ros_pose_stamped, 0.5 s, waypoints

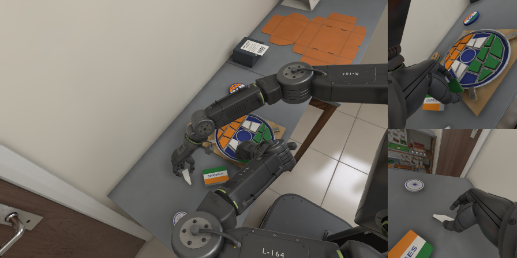R 551 170 41, -27 21 -94, 62 79 0, 18, tips 13 18 104, 13 60 105, 5 37 63, -8 34 56, -18 33 50. L 393 10 62, -4 -1 -100, -95 32 3, 22, tips 12 -16 104, 12 -63 105, 5 -36 60, -8 -34 53, -18 -33 48. Base. Camera 301 350 757, 39 -40 -83, -81 -58 -9
right_pose: {position: {x: 0.5515, y: 0.1700, z: 0.0412}, orientation: {x: -0.323, y: -0.931, z: -0.054, w: 0.162}}
right_gripper: {position: 0.0176}
right_thumb: {thumb_x: 0.0127, thumb_y: 0.0185, thumb_z: 0.1043}
right_index: {index_x: 0.0130, index_y: 0.0603, index_z: 0.1048}
right_middle: {middle_x: 0.0054, middle_y: 0.0370, middle_z: 0.0628}
right_ring: {ring_x: -0.0082, ring_y: 0.0335, ring_z: 0.0556}
right_little: {little_x: -0.0183, little_y: 0.0328, little_z: 0.0496}
left_pose: {position: {x: 0.3926, y: 0.0098, z: 0.0624}, orientation: {x: 0.584, y: -0.812, z: -0.008, w: 0.016}}
left_gripper: {position: 0.0215}
left_thumb: {thumb_x: 0.0123, thumb_y: -0.0155, thumb_z: 0.1042}
left_index: {index_x: 0.0122, index_y: -0.0631, index_z: 0.1053}
left_middle: {middle_x: 0.0054, middle_y: -0.0363, middle_z: 0.0599}
left_ring: {ring_x: -0.0080, ring_y: -0.0340, ring_z: 0.0532}
left_little: {little_x: -0.0177, little_y: -0.0332, little_z: 0.0481}
base: {forward: 0.0000, left: 0.0000, turn_left: 0.000}

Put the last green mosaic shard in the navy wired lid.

right_pose: {position: {x: 0.5512, y: 0.1688, z: 0.0416}, orientation: {x: -0.323, y: -0.931, z: -0.055, w: 0.162}}
right_gripper: {position: 0.0174}
right_thumb: {thumb_x: 0.0126, thumb_y: 0.0181, thumb_z: 0.1041}
right_index: {index_x: 0.0129, index_y: 0.0595, index_z: 0.1051}
right_middle: {middle_x: 0.0054, middle_y: 0.0370, middle_z: 0.0629}
right_ring: {ring_x: -0.0090, ring_y: 0.0336, ring_z: 0.0552}
right_little: {little_x: -0.0181, little_y: 0.0328, little_z: 0.0496}
left_pose: {position: {x: 0.3989, y: -0.0296, z: 0.0373}, orientation: {x: 0.747, y: -0.664, z: -0.002, w: -0.001}}
left_gripper: {position: 0.0177}
left_thumb: {thumb_x: 0.0122, thumb_y: -0.0174, thumb_z: 0.1046}
left_index: {index_x: 0.0124, index_y: -0.0606, index_z: 0.1051}
left_middle: {middle_x: 0.0054, middle_y: -0.0363, middle_z: 0.0598}
left_ring: {ring_x: -0.0081, ring_y: -0.0341, ring_z: 0.0531}
left_little: {little_x: -0.0175, little_y: -0.0331, little_z: 0.0479}
base: {forward: -0.0001, left: 0.0000, turn_left: 0.000}
